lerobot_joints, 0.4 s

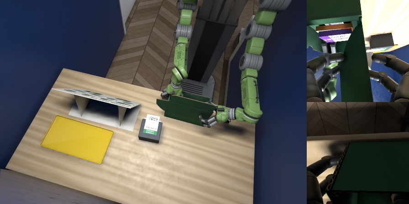R joints -8 -24 55 67 28 -105 -49, 482 -160 6, 20 -5 -98, 2 100 -5, 42, tips 18 -29 130, 18 29 130, -18 29 131, -18 -29 130. L joints 4 16 31 48 97 -116 -146, 588 22 141, 3 -85 -53, 99 -4 12, 48, tips 19 32 131, 18 -32 131, -18 -43 144, -18 25 131. Torso joints 722. Base. Camera 1037 -140 1101, -42 -10 -90, -27 96 2
{"right_j1.pos": -8.1, "right_j2.pos": -23.8, "right_j3.pos": 54.6, "right_j4.pos": 66.7, "right_j5.pos": 28.4, "right_j6.pos": -104.5, "right_j7.pos": -48.5, "right_grip.pos": 33, "right_thumb_x.pos": 18.4, "right_thumb_y.pos": -28.6, "right_thumb_z.pos": 130.5, "right_index_x.pos": 18.4, "right_index_y.pos": 29.0, "right_index_z.pos": 130.4, "right_middle_x.pos": -18.4, "right_middle_y.pos": 28.8, "right_middle_z.pos": 130.7, "right_ring_x.pos": -18.4, "right_ring_y.pos": -29.1, "right_ring_z.pos": 130.2, "left_j1.pos": 4.2, "left_j2.pos": 16.3, "left_j3.pos": 31.0, "left_j4.pos": 48.4, "left_j5.pos": 97.4, "left_j6.pos": -116.3, "left_j7.pos": -145.6, "left_grip.pos": 38, "left_thumb_x.pos": 18.5, "left_thumb_y.pos": 31.5, "left_thumb_z.pos": 130.8, "left_index_x.pos": 18.4, "left_index_y.pos": -32.0, "left_index_z.pos": 130.5, "left_middle_x.pos": -18.4, "left_middle_y.pos": -42.7, "left_middle_z.pos": 144.3, "left_ring_x.pos": -18.4, "left_ring_y.pos": 25.0, "left_ring_z.pos": 131.1, "t1.pos": 721.7, "forward.pos": 0.0, "left.pos": 0.0, "turn_left.pos": 0.0}

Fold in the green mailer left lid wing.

{"right_j1.pos": -9.2, "right_j2.pos": -22.2, "right_j3.pos": 53.2, "right_j4.pos": 64.5, "right_j5.pos": 26.2, "right_j6.pos": -104.5, "right_j7.pos": -47.3, "right_grip.pos": 34, "right_thumb_x.pos": 18.4, "right_thumb_y.pos": -28.6, "right_thumb_z.pos": 130.5, "right_index_x.pos": 18.4, "right_index_y.pos": 31.0, "right_index_z.pos": 131.6, "right_middle_x.pos": -18.4, "right_middle_y.pos": 28.9, "right_middle_z.pos": 132.6, "right_ring_x.pos": -18.4, "right_ring_y.pos": -29.3, "right_ring_z.pos": 130.3, "left_j1.pos": 3.8, "left_j2.pos": 16.4, "left_j3.pos": 30.4, "left_j4.pos": 48.3, "left_j5.pos": 96.9, "left_j6.pos": -115.4, "left_j7.pos": -146.3, "left_grip.pos": 36, "left_thumb_x.pos": 18.5, "left_thumb_y.pos": 29.5, "left_thumb_z.pos": 130.8, "left_index_x.pos": 18.4, "left_index_y.pos": -32.4, "left_index_z.pos": 131.0, "left_middle_x.pos": -18.4, "left_middle_y.pos": -42.7, "left_middle_z.pos": 144.1, "left_ring_x.pos": -18.4, "left_ring_y.pos": 24.0, "left_ring_z.pos": 131.1, "t1.pos": 720.9, "forward.pos": -0.1, "left.pos": 0.1, "turn_left.pos": 0.0}
